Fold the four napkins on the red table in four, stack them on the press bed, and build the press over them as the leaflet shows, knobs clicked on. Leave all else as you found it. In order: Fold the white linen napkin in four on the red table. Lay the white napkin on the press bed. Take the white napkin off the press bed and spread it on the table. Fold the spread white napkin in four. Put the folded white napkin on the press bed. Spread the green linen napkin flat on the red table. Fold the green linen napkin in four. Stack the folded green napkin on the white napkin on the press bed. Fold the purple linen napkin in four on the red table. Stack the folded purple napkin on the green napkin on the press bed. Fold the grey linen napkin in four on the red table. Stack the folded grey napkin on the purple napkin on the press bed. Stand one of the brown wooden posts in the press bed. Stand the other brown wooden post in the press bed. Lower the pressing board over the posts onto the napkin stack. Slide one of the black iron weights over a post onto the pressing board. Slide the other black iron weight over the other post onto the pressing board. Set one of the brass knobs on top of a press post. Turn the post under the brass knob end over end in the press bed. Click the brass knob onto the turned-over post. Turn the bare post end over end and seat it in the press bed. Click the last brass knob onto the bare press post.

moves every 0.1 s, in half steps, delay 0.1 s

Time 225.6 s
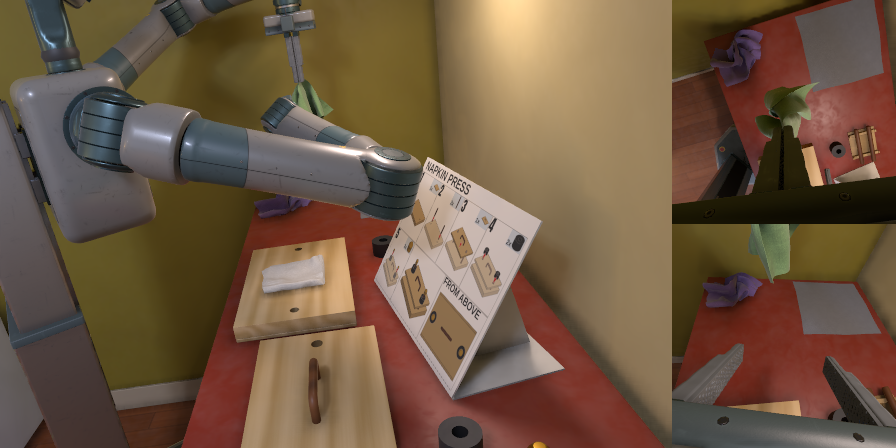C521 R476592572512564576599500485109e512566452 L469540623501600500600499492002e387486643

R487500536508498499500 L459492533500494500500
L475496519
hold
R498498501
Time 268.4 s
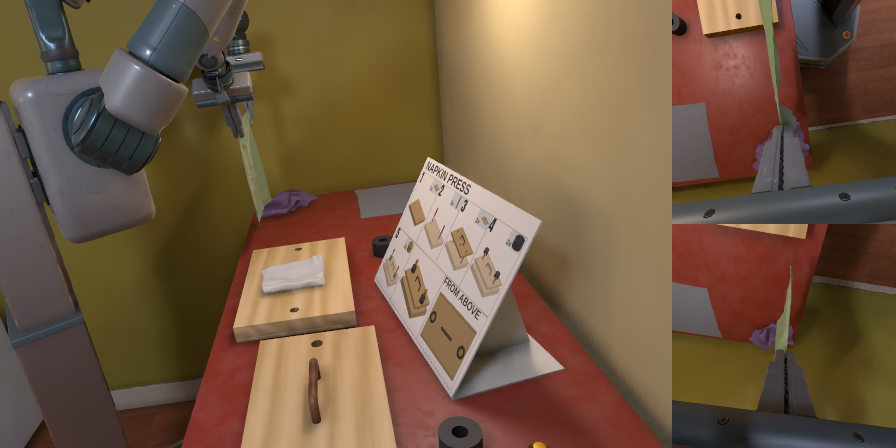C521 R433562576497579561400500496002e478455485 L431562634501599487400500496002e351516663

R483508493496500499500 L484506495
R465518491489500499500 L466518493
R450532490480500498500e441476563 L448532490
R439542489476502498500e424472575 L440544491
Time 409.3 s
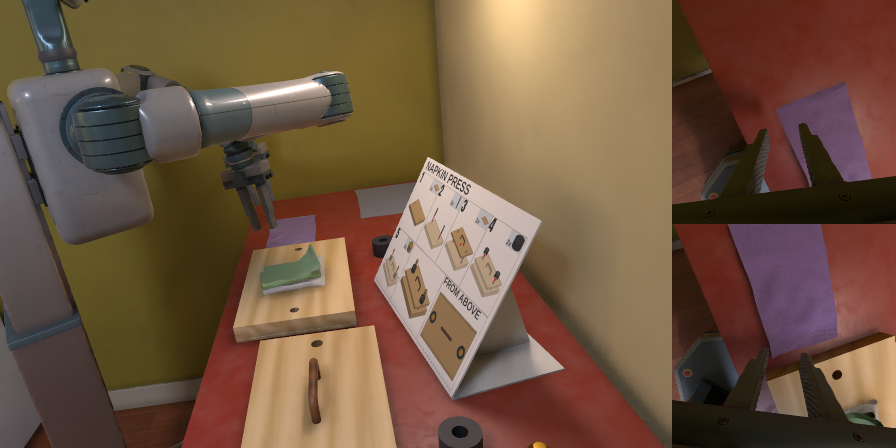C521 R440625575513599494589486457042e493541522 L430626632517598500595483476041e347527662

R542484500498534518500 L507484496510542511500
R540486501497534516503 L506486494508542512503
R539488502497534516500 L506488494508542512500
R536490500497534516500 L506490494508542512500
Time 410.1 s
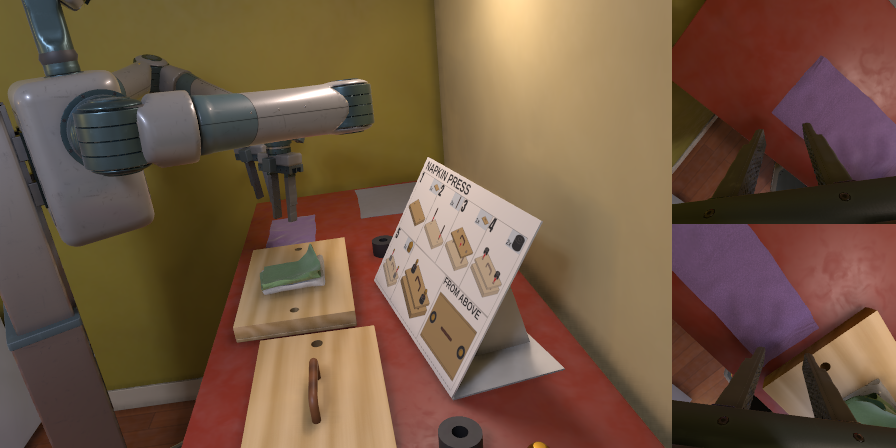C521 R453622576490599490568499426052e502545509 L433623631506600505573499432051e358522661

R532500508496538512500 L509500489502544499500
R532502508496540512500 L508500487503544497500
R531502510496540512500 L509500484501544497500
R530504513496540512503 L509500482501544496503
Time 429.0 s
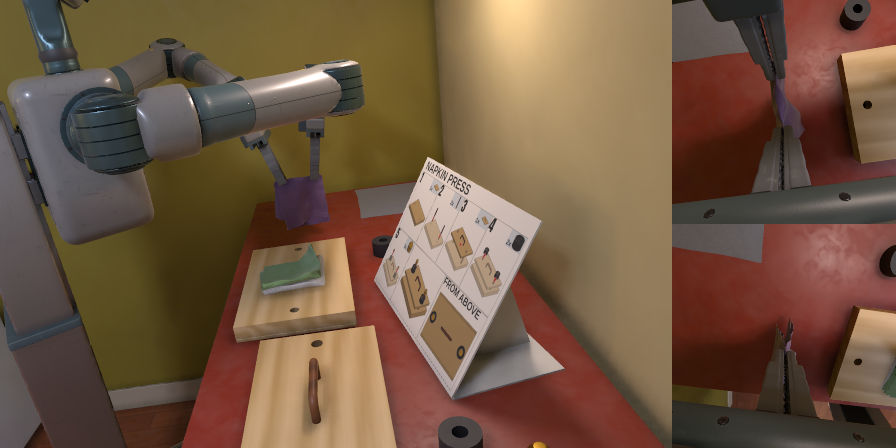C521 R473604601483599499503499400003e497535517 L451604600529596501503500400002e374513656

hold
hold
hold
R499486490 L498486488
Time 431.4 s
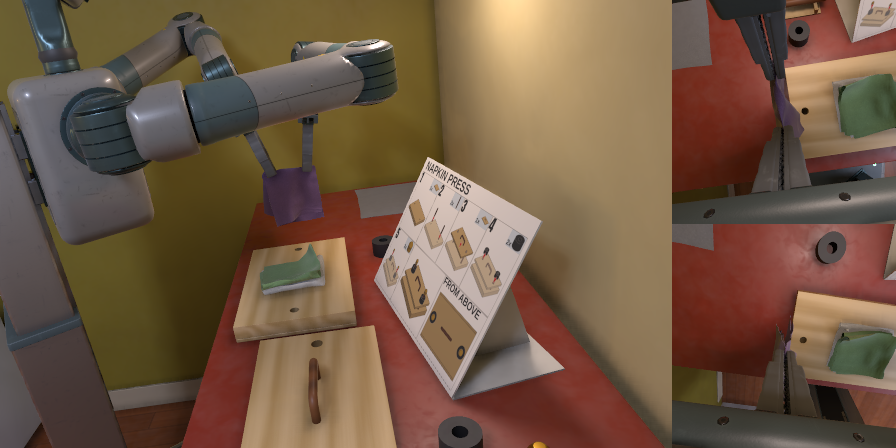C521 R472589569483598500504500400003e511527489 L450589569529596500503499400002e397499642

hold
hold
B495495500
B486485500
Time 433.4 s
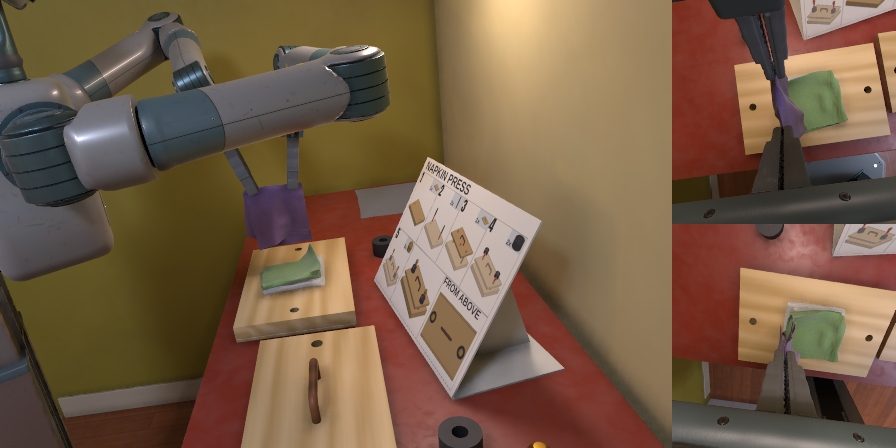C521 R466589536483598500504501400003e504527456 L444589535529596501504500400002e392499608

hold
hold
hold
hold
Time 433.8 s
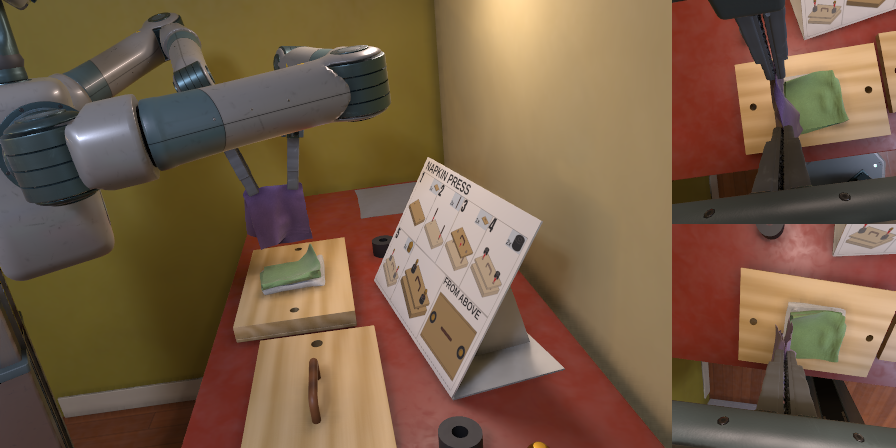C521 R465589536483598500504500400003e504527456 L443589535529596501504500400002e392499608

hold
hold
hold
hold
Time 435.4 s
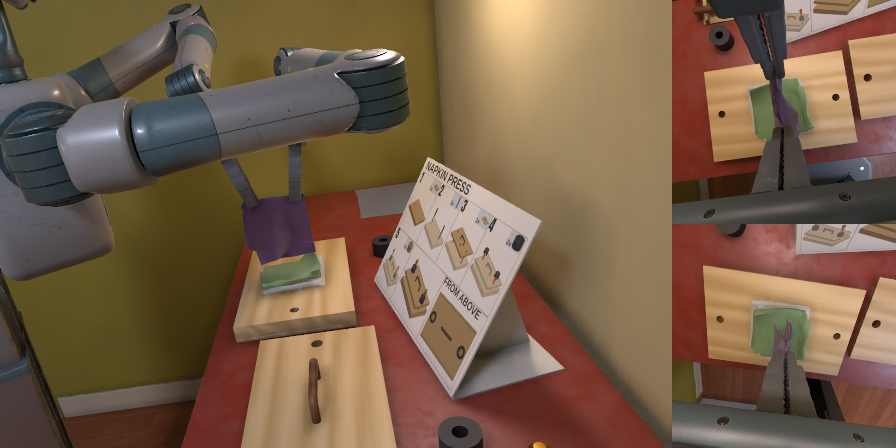C521 R468589512483598500504501400003e509528432 L446589511529596501504500400002e413496588

R501506423 L501506423
R501512423e502508427 L500514422
R500520426e501508428 L500520426
R499526435 L499526435
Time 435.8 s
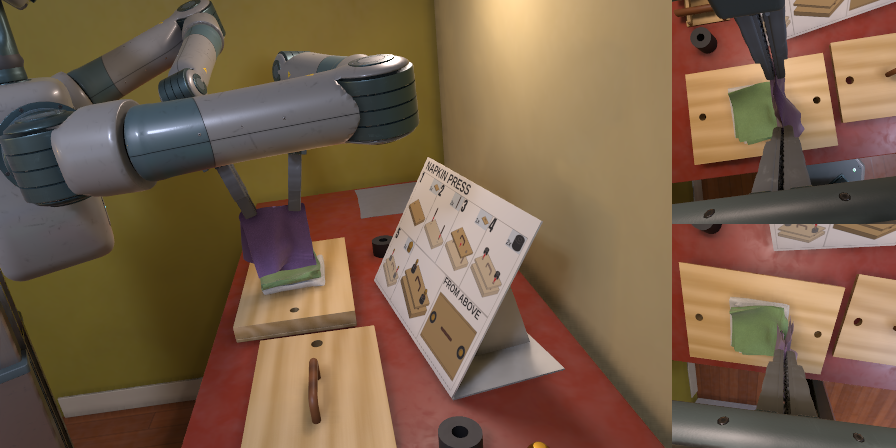C521 R469591499483599500504501400003e510529420 L447591498529596501504500400002e423497576

R498532446 L498532446
R499538460 L497540461
R498544471 L497544472
R499544484 L496544482
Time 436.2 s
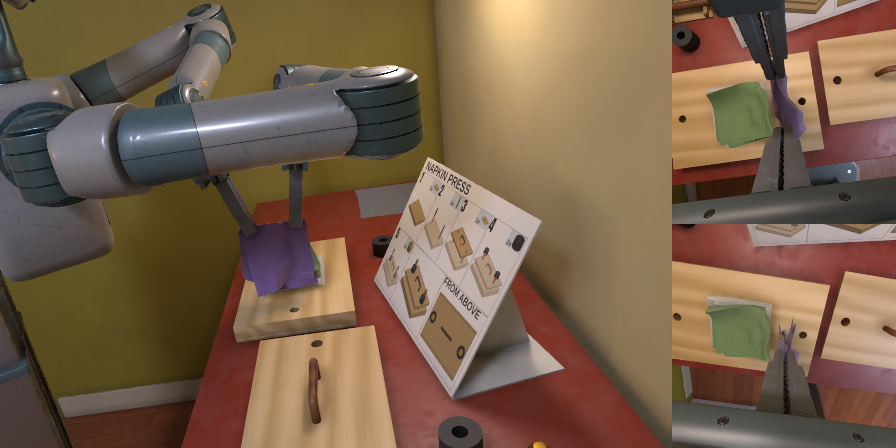C521 R469597491483598500504501400003e510532412 L447597490529596501504500400002e429502568

R497538491 L497538491
R496524495
L496510499
L496502499
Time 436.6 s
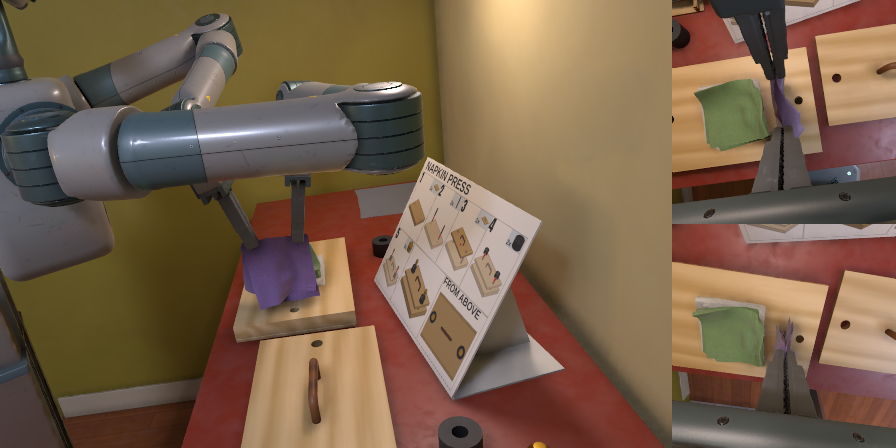C521 R469602490482598500504501400003e510535411 L447602489529596501504500400002e431506566

hold
hold
hold
hold
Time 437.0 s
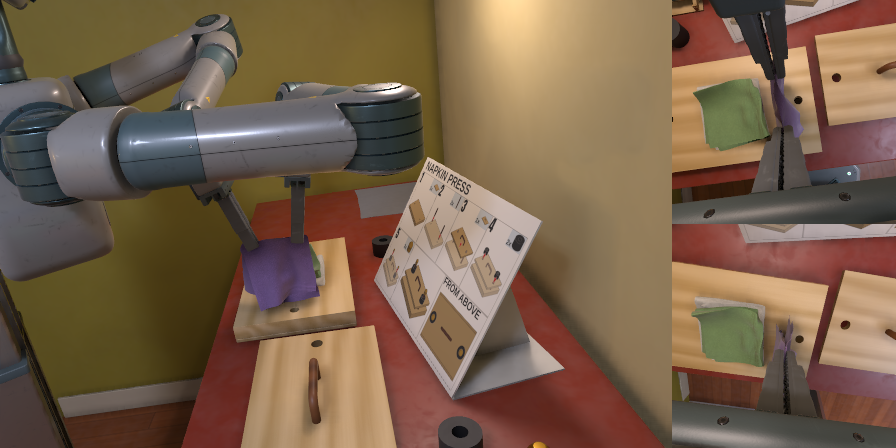C521 R469602490483598500504501400003e510536410 L447602489529596501504500400002e431506566

hold
R498498505 L495498504
hold
hold
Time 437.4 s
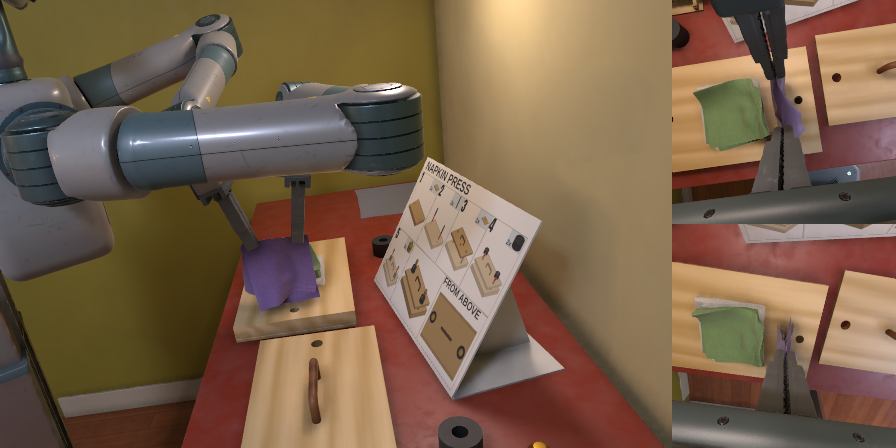C521 R469602490482598500504501400003e510536411 L447602489529596501504500400002e431506566

L496500501
R496498501
hold
hold
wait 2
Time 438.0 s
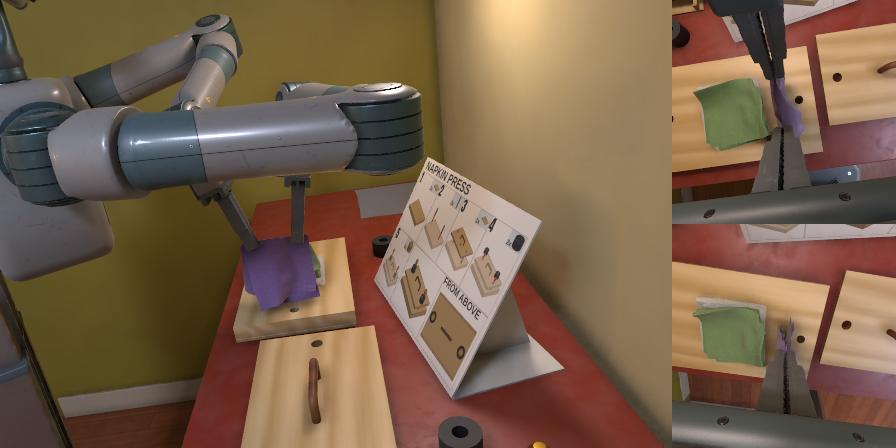C521 R469602490483598500504501400003e510536411 L447602489529596501504500400002e431506566

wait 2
R504506501 L504504501
R513514502 L514512504
R523522505 L521520505500502500500
R524524509497502499500 L525524510
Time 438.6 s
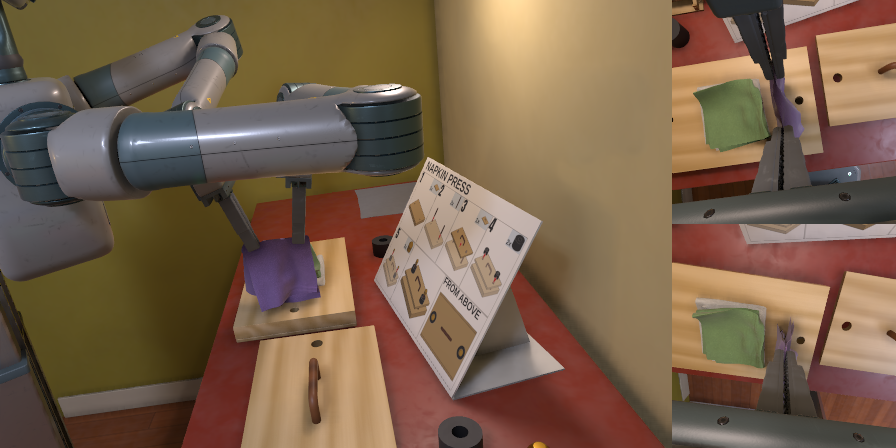C521 R470604490482598500504500400003e510537411 L448604489529596501504500400002e431508567

R518518515495502498500 L518520515497502499500e493516523
R507512521490500497500 L507512521493500498500e484514539
R500504530489500498500 L500504530489500498500e473512556
R496500537487500498500 L496500537487500498500
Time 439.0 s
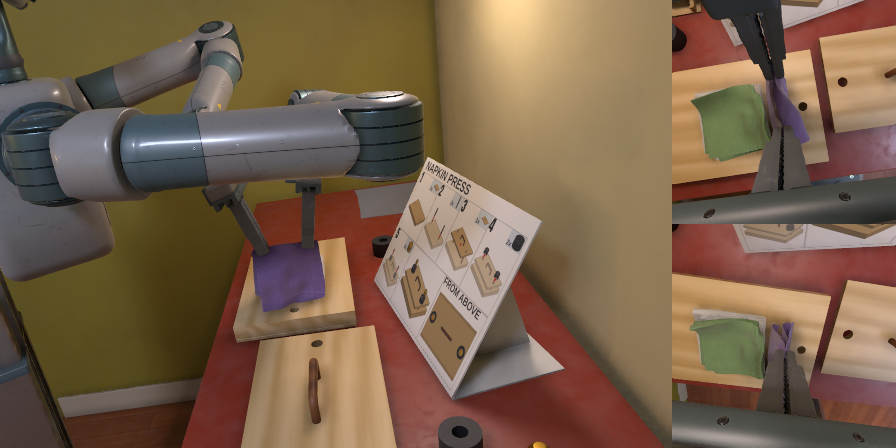C521 R473607493483598497503497400003e510538416 L452607492529596499503498400002e430510572

R497500546487500498500 L495500546487500498500
R496500550487500498500 L496500550485500501500
R496500550487500498500 L496502550485500501500
R495500548487500498500 L495502548485500499500
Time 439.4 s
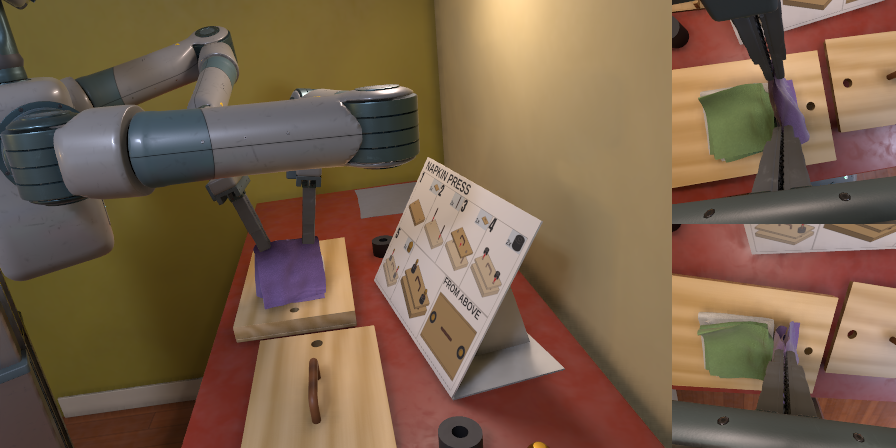C521 R473607500483598489503489401003e510537429 L451607499530595491503490401002e422513585

R496502544485500499500 L494504544485500499500
R495506542483500500500 L495506540483500500500
R495508540483500500500 L494508538481500500500
R497512539482500498500e483498584 L496512537480500498500
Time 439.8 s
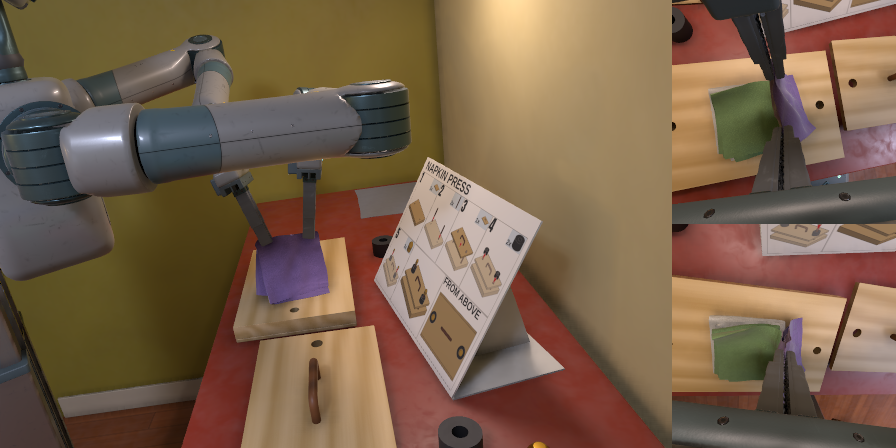C521 R473608507483597480503480402003e508537442 L451608507530594483502481402002e412517597

R495512535482500498500 L496512537482498498500
R496512531483500500500 L495512534483500500500
R496510525487500498500 L496510525487500500500
R496508518491500499500 L498508518489500499500
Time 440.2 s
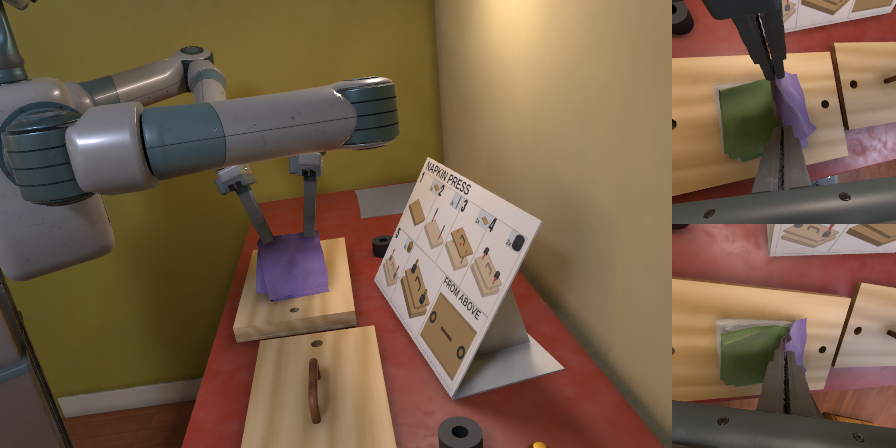C521 R473610513484594470503470405003e505537453 L450610513530591473503471404002e402522607

R497504510 L497506510
hold
hold
L499498498
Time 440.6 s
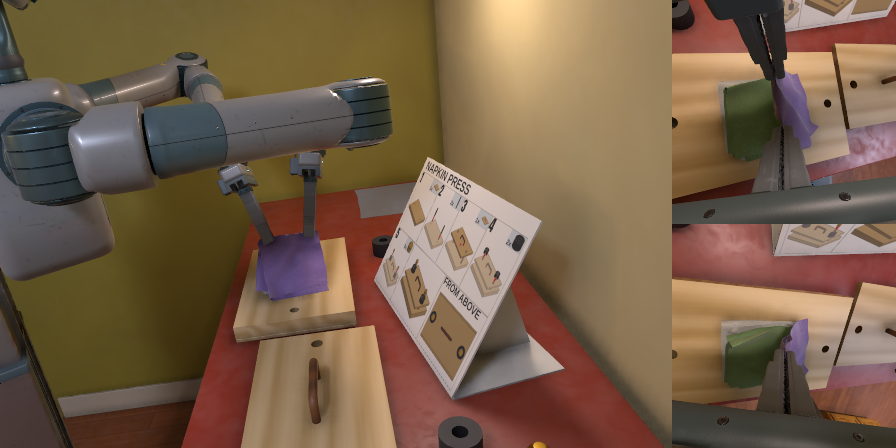C521 R472611515484593468503468405003e504538456 L450612515531590470503467406002e399524609

R499498498498500501500
hold
hold
hold
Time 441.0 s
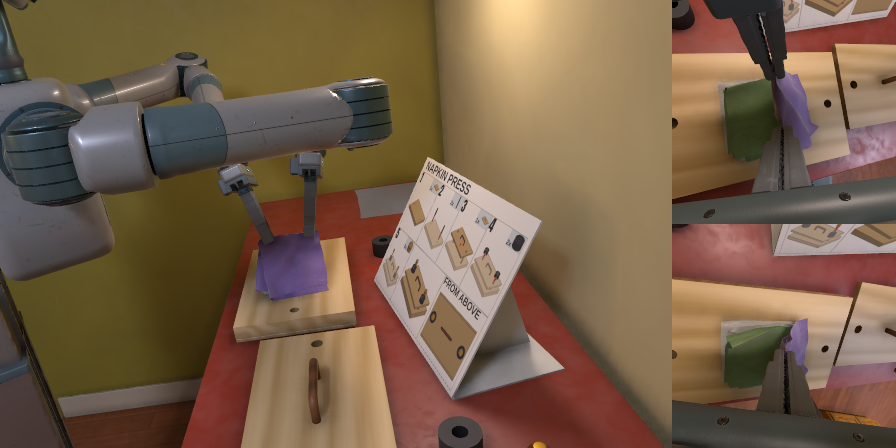C521 R472611515484593467503467406003e504538456 L450612515531590470503467405002e399524609

hold
hold
R499500496 L499498496
R501500496
L499498496
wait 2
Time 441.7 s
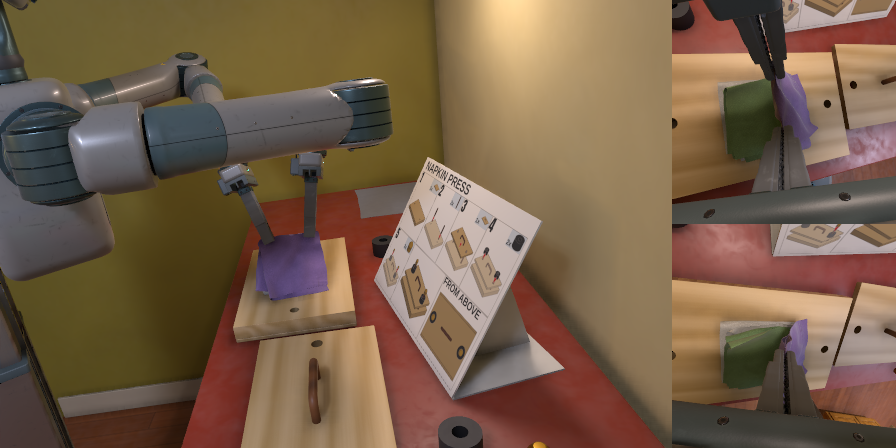C521 R473612515484593467503467406003e504538456 L451611514531590470503467405002e399524609

hold
R497500503497500499500 L497502503496500501500
R497504510494500500500 L497506510494500500500e481506513
R496510518489500499500 L498512518489500499500
R496514525485500499500 L497516522485500499500
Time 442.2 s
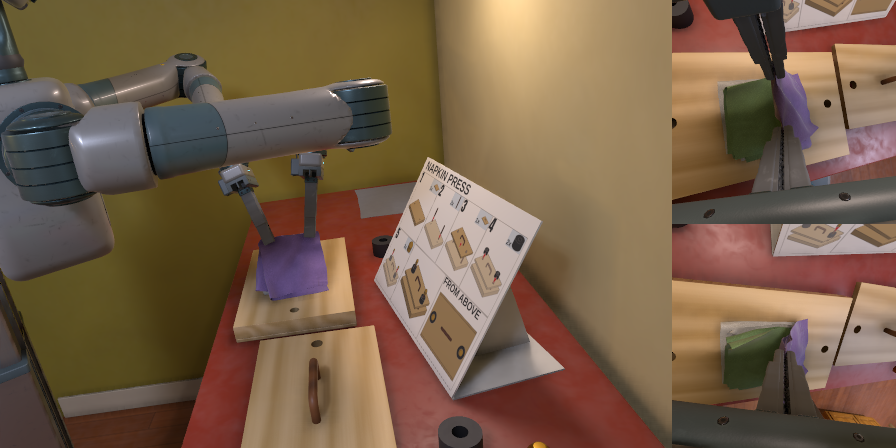C521 R472612516484592464503464407003e503538459 L451612516530589467503465406002e397525611

R496518527483500500500e472502567 L495520527483500500500
R495520527483498500500e468492572 L495520527481500500500
R496520525483498500500e468492566 L496520525481500500500
R498520524484500497500e465490569 L497520522481500500500
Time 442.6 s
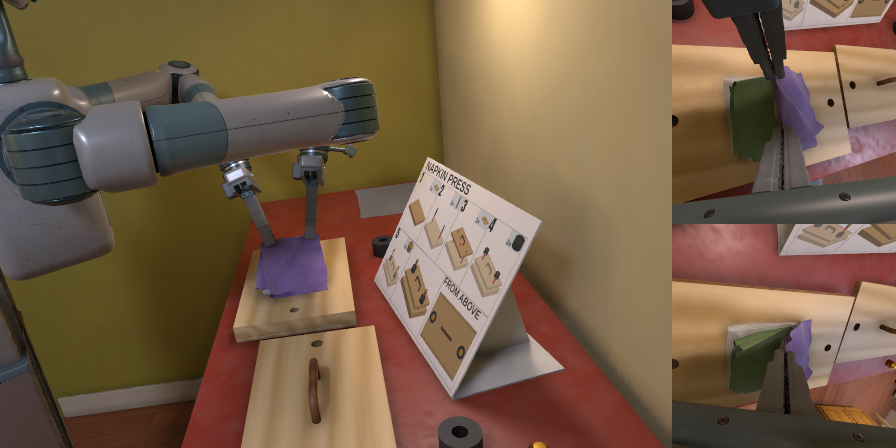C521 R472616521484588455503455411003e499538470 L450616520530586458503455411002e388529616

R496522520484500497500e463496566 L496524520482498498500
R496522520483500500500e460504567 L497524522482498498500
R496522520483500500500e458514563 L496524520483500500500
R496524520483500500500e454514564 L496524518483500500500
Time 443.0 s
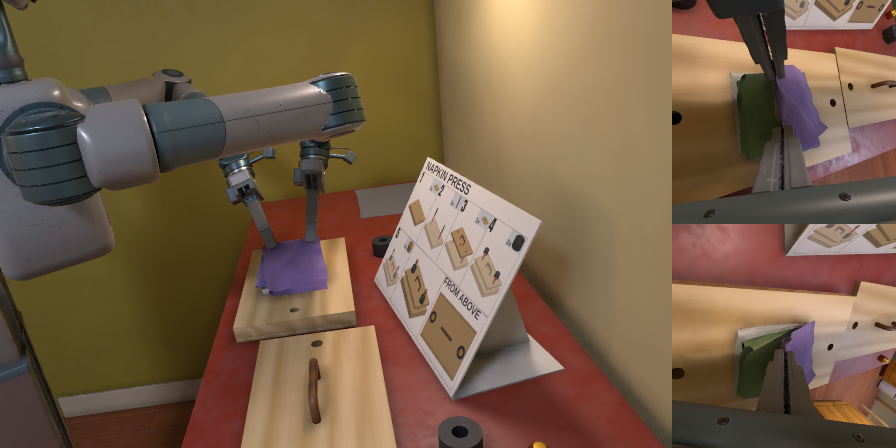C521 R471620525484583447503446416003e492538480 L450620524531581450503446416002e381534620

R498526518482500498500e449512568 L498526518483500500500
R497528516482500498500 L497526516483500500500
R496526514485500499500 L496526514483500500500
R498524511487500498500 L498524511485500499500
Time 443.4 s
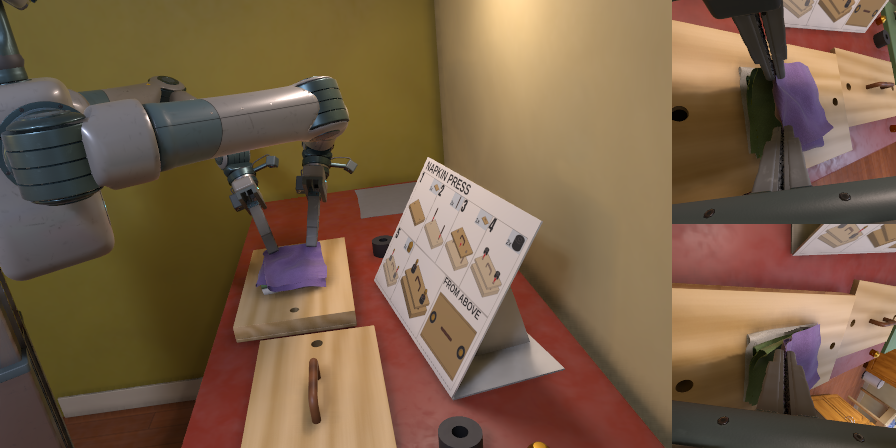C521 R471624528484577438502438422003e485541491 L449625528531575442502438421002e375539622

R498520507489498499500 L498520507487500498500
R498514505491498499500 L498516505
R498508501 L498508501496498499500
hold
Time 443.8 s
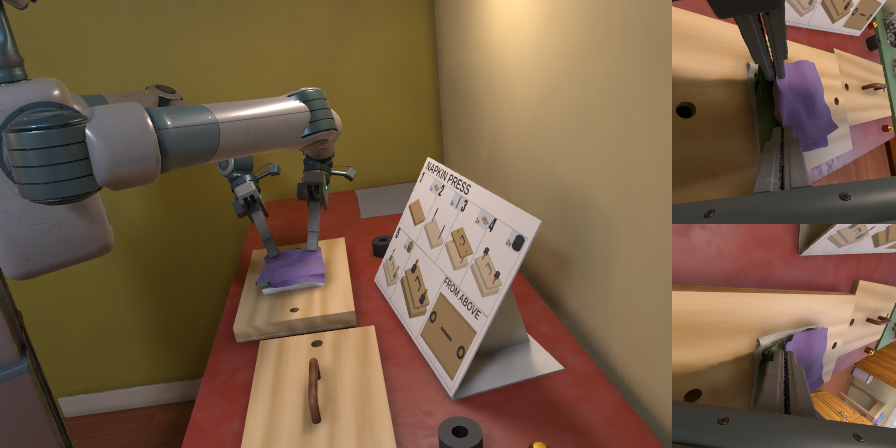C521 R471627530485574434503434425003e480545495 L449628529531571437502434425002e371543623

R499500498
L499500496500500500500
hold
hold
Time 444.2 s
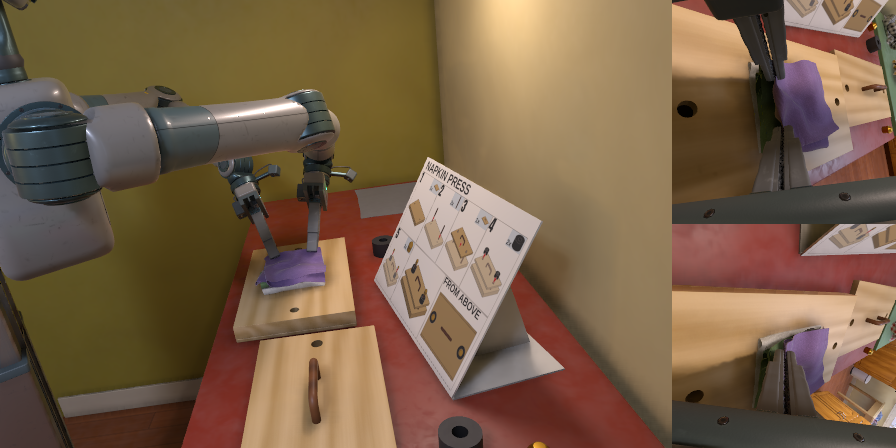C521 R471628530485573434503433425003e479545496 L449628529532571437503433425002e371543623

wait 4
R501498496
L500498494
hold
R501498496
L499498496
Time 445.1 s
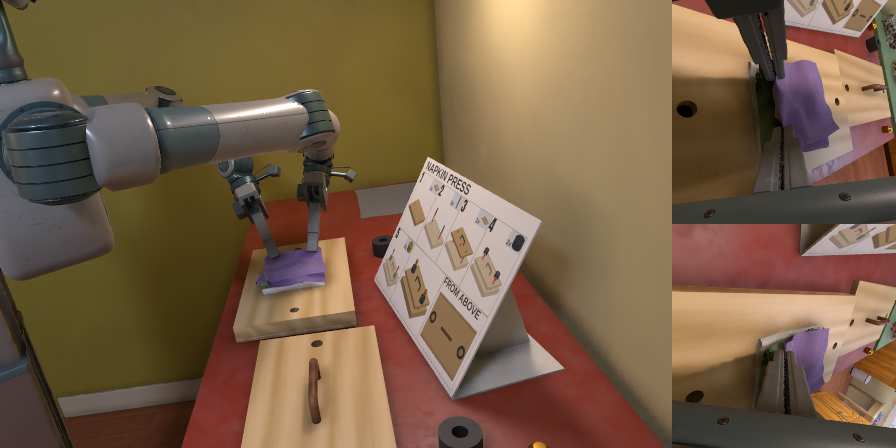C521 R471628530485573434503433425003e480545496 L449628529532571437502433425002e372544623

hold
hold
R499498496500502500510 L497496499500500500510
R499496498498502501512 L497496499498500501513
L497494499
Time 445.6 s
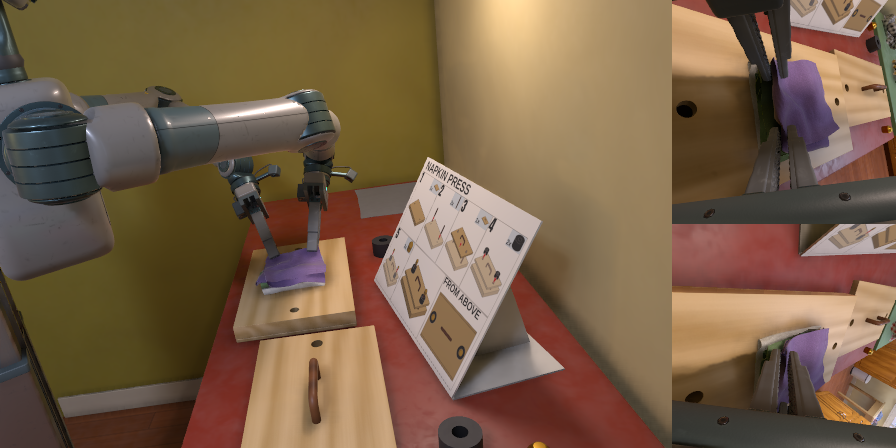C521 R471628530485573434502433426015e480545496 L449628529532571437502433426015e371544623

L499494498
Le506494498
R499496496
hold
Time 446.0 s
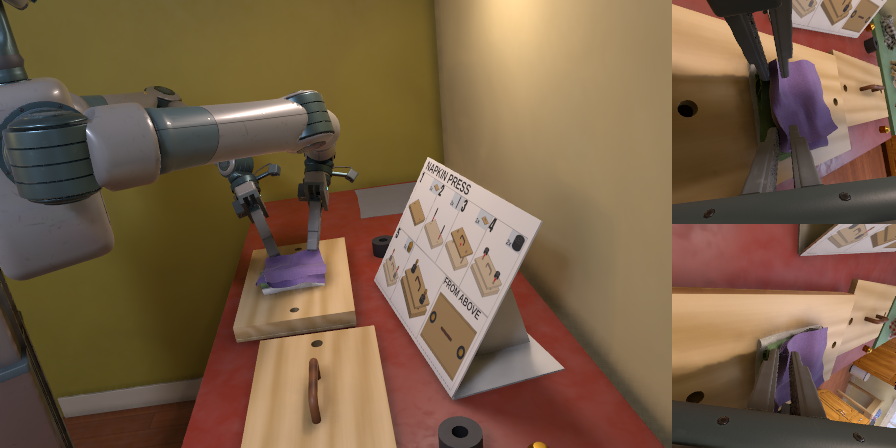C521 R471627530484573433502433426015e479545496 L449627529532571437503433426015e371543623

hold
hold
R498498507 L498498507503500501500
R498496518502500499500 L498496518
R498494530 L498494530504500501500
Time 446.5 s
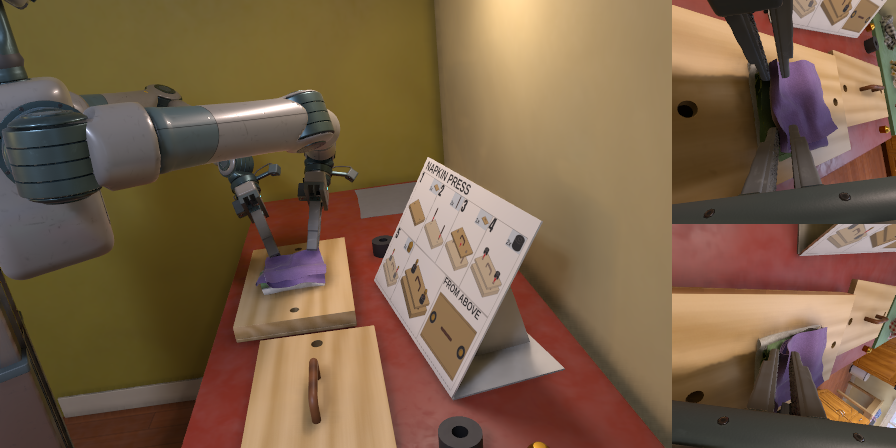C521 R471627531484573433502433426015e478546497 L449627530531571437503433426015e371542624

R497492535504500501503 L495492535504500501500
R497488535508500499503 L497488535508502499500
R497482528515500499500 L498482530513502500503
R500472523521500499500 L500472523519500500500
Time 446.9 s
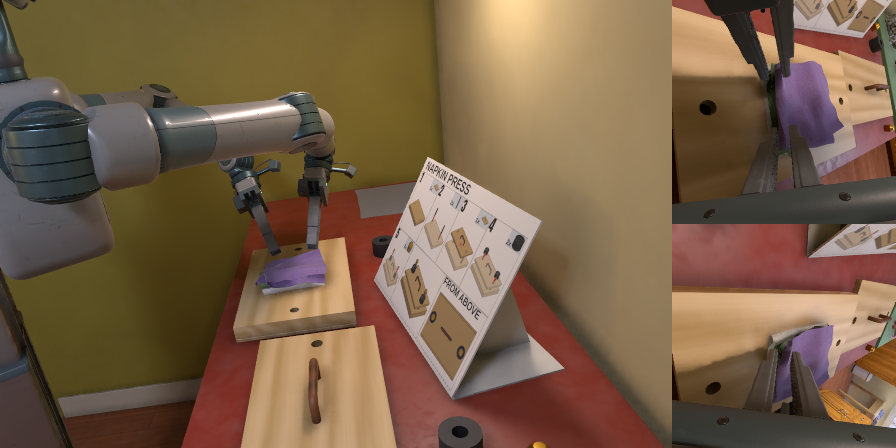C521 R471626537484575435502435424018e475545500 L449626536531573439502435424015e367540625

R500464519523500500500 L498464520524500502505
R500456517526500502500 L500458517528500501500
R498456518528500501505 L498458520528500501500
R498456520528500501500 L498458520528500501500e520432491
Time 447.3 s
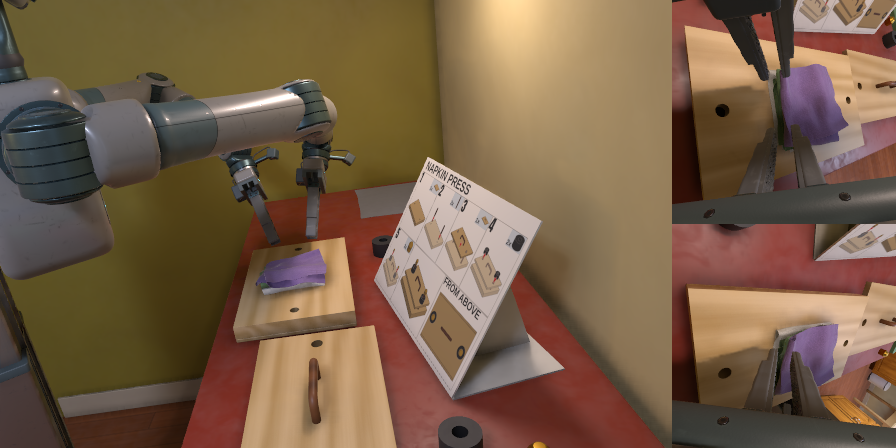C521 R471620541484582446502445416023e481537495 L449620540530580449503446416020e369530624

R499458522528500501500 L496458520528500501505
R500458523528500501500 L495460521530500500500
R501460523528500503504 L493460522530500500500
R503460522528500503500 L493460523528500501500
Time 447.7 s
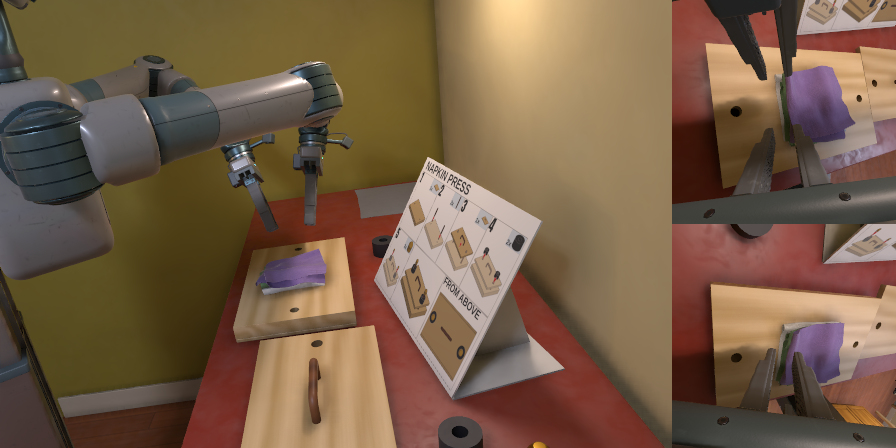C521 R471614545484590459503459409027e487531489 L448614544530588463503460408025e372519623

R504460524528500503500 L493460523528500503504
R506462523528500501500 L493462522526500502500
R505464521523500500503 L492466520524500502500
R503472516519500500500e513478476 L493472515520500502500
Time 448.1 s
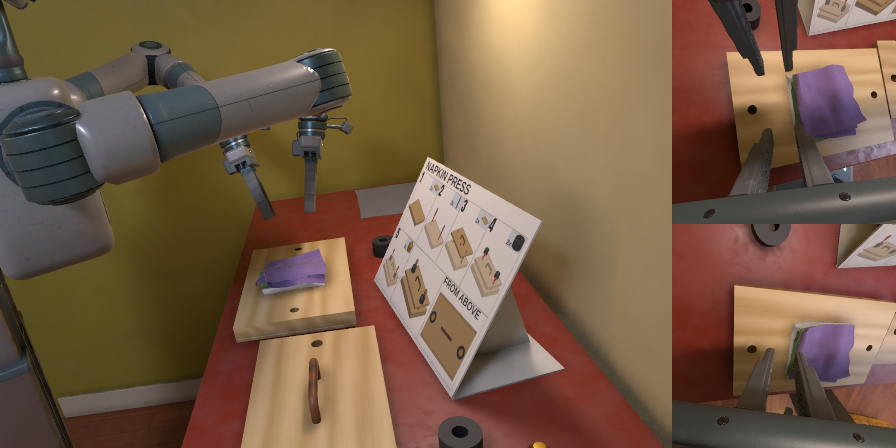C521 R472608549483595474503474403030e491526483 L447608548530593477503475403029e374511620

R502476512515500501500 L493478511515500501500
R502486506 L496486506511500501500
hold
L500496500
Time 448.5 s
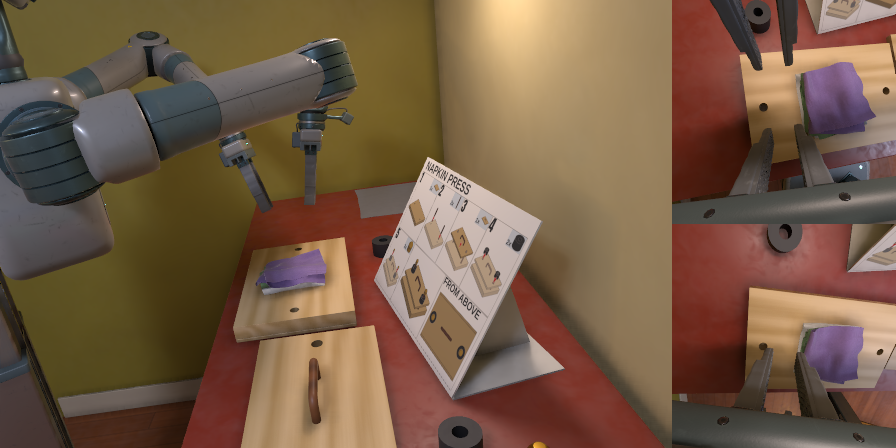C521 R472604551483597482504482402030e492524480 L446604550529594485503483402029e375507619

hold
hold
hold
B503503500
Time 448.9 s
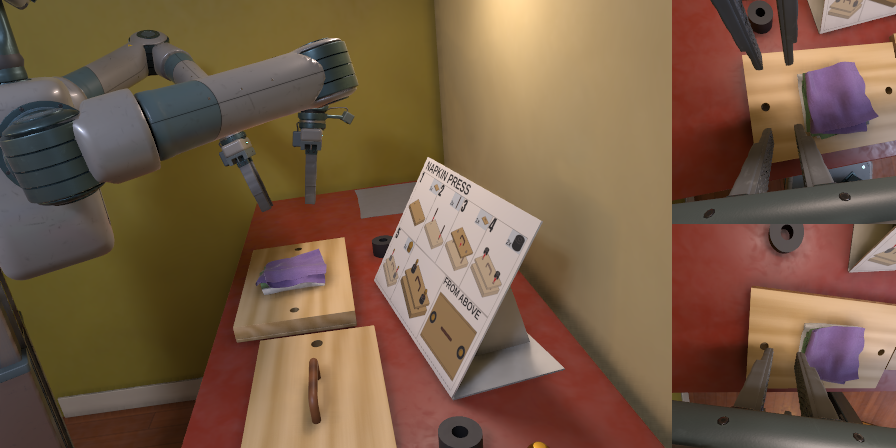C521 R472604552483597482504482402030e492524480 L446604551529595485503483401029e375507619

B511511500
B521522499
R500502506 B531532499
B537539499
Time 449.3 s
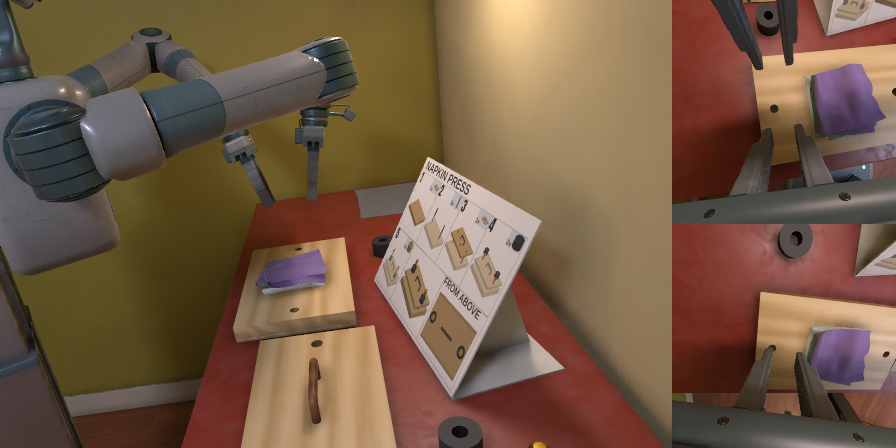C521 R475604561483597483503483402030e494524491 L449604560529595486503484401029e378507630

B538540500
B534536499
B527527499
B516516500
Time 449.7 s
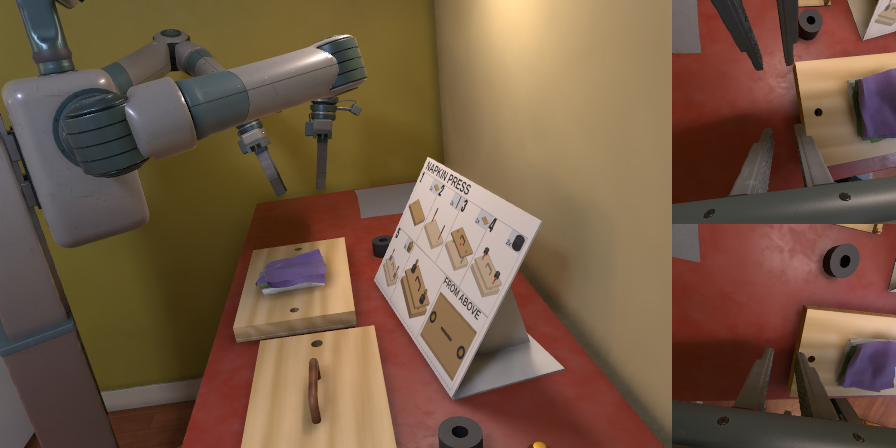C521 R479605584483597481503482402030e499523511 L453605584529594484503483402029e382507651

hold
hold
hold
hold
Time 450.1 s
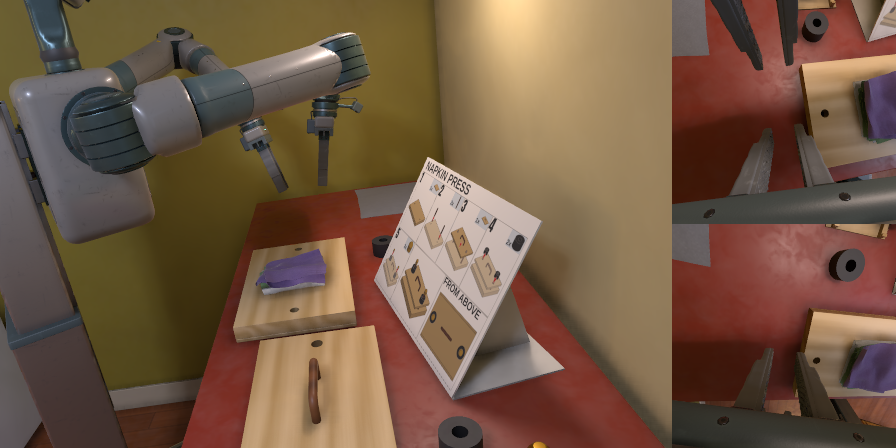C521 R479604583483597482503483402030e499523513 L453604583529595485503484401029e382507652

hold
hold
hold
hold
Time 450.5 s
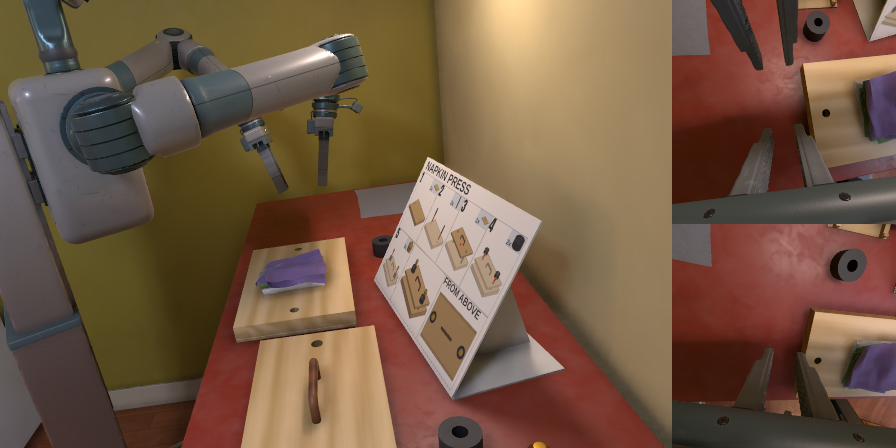C521 R479605585483597482503482402030e499524513 L453605585529594485503483401029e382507653

hold
hold
hold
hold
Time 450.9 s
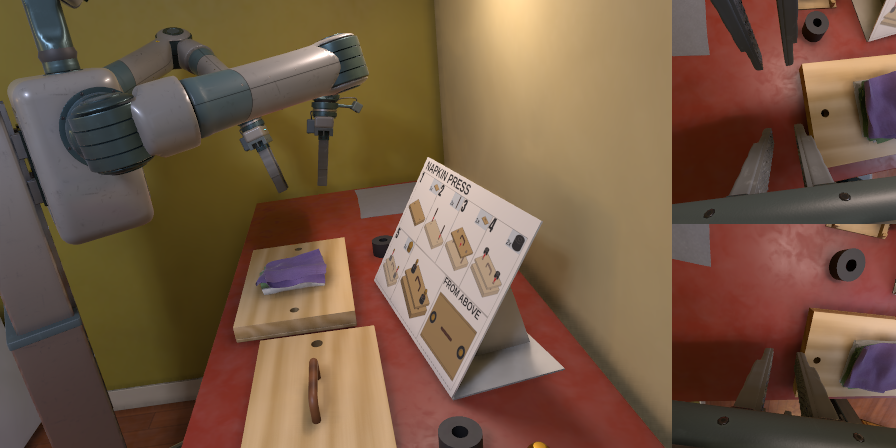C521 R479604585483597482503482402030e499523513 L453604584529594485503483401029e382507653

R504500499502496499500 L505500513502498499500
R507502502506492498500 L510502530504494501500
R515506506509488495500 L519506555507490502500
R518508511511484494497 L524510574510486503500
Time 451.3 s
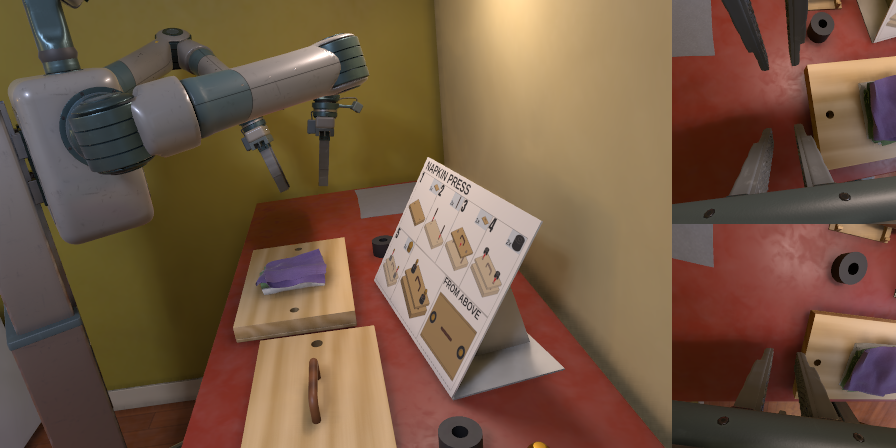C521 R480605585485597484507484401030e499524513 L455605588529595487506485401029e381507653

R522512514513482494500 L529512585510484503500
R523514517513480494500 L530514587511484502497e495506504
R524514519513480494500 L534514586511484502500e504500499
R524514519513478494500 L536514585511484502500
